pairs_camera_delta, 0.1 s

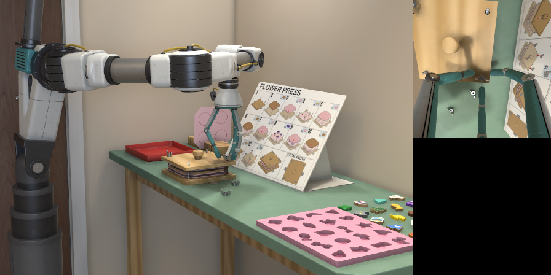R 64 52 2042, 0 98 20, 100 -1 5, 40, tips 0 -26 199, 23 13 199, -23 13 199. Base. Camera 518, 0 -98 -19

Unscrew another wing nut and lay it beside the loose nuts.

position x=-1 y=+3 z=+1 rotation rx=+0.0 ry=+8.3 rz=+1.7 grip=-8 thumb thumb_x=+0 thumb_y=+5 thumb_z=+0 index index_x=-4 index_y=-2 index_z=+0 middle middle_x=+4 middle_y=-2 middle_z=+0 | base forward=+0 left=+0 turn_left=+0.0
